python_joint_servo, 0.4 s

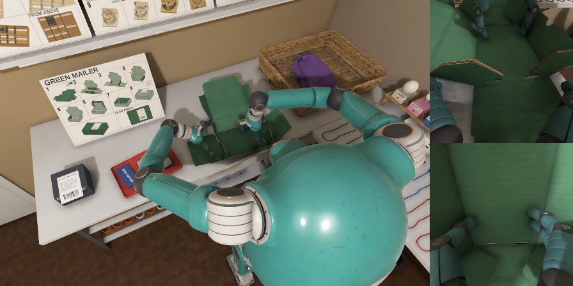R joints 69 34 -67 96 67 -87 74, 429 -58 18, 1 1 -100, 100 -3 1, 95, tips 0 -55 145, 12 53 146, -12 61 146. L joints 54 43 -55 67 125 -67 -4, 466 85 15, -19 -82 -53, -97 22 1, 126, tips 0 102 126, 12 -102 129, -12 -102 129. Torso joints 477. Base. Camera -119 346 936, 52 -22 -83, -37 -93 2
right.servo_j([1.203, 0.599, -1.176, 1.670, 1.162, -1.520, 1.295])
right.gripper.move(0.095)
right.move_thumb(0.000, -0.055, 0.145)
right.move_index(0.012, 0.053, 0.146)
right.move_middle(-0.012, 0.061, 0.146)
left.servo_j([0.935, 0.745, -0.961, 1.170, 2.178, -1.165, -0.067])
left.gripper.move(0.126)
left.move_thumb(0.000, 0.102, 0.126)
left.move_index(0.012, -0.102, 0.129)
left.move_middle(-0.012, -0.102, 0.129)
torso.move(0.477)
base.move(0.000, 0.000, 0.000)

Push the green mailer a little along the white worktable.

right.servo_j([1.191, 0.587, -1.191, 1.651, 1.154, -1.503, 1.284])
right.gripper.move(0.094)
right.move_index(0.012, 0.054, 0.147)
right.move_middle(-0.012, 0.060, 0.146)
left.servo_j([0.865, 0.800, -0.939, 1.317, 2.178, -1.113, -0.032])
left.move_thumb(0.000, 0.102, 0.125)
torso.move(0.476)
